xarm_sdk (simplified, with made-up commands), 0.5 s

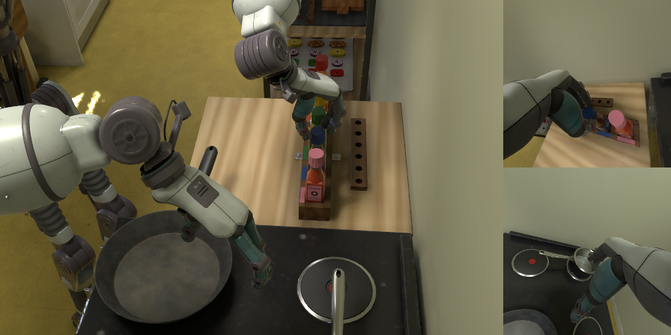R 805 -245 325, 0 0 -100, 100 0 0, 119, tips 21 -14 152, 30 130 154, 6 130 155. L 719 210 195, 2 -2 -100, -46 -89 1, 36, tips 22 -30 153, 34 -86 154, 9 -86 154. Base. Camera 1191 -673 1084, -42 56 -71, 83 55 -5
right.set_servo_cartesian([805.1, -245.4, 324.7, 180.0, 0.0, 90.0])
right.set_gripper_position(850)
right.move_thumb(21.3, -13.6, 151.9)
right.move_index(30.0, 129.6, 153.6)
right.move_middle(5.7, 130.3, 154.5)
left.set_servo_cartesian([718.8, 210.1, 195.1, 179.6, -1.2, -27.6])
left.set_gripper_position(259)
left.move_thumb(21.6, -29.7, 152.6)
left.move_index(33.8, -86.2, 154.2)
left.move_middle(9.1, -86.3, 154.0)
base.move(0.0, 0.0, 0.0)

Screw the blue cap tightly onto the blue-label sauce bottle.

right.set_servo_cartesian([805.0, -244.6, 324.5, 179.9, 0.0, 90.0])
right.move_index(30.0, 129.5, 153.6)
right.move_middle(5.7, 130.2, 154.5)
left.set_servo_cartesian([718.2, 209.3, 193.8, 180.2, -0.3, -9.4])
left.move_thumb(21.7, -29.5, 152.6)
left.move_index(33.7, -85.9, 154.2)
left.move_middle(9.1, -85.6, 154.0)
base.move(0.1, 0.0, 0.0)
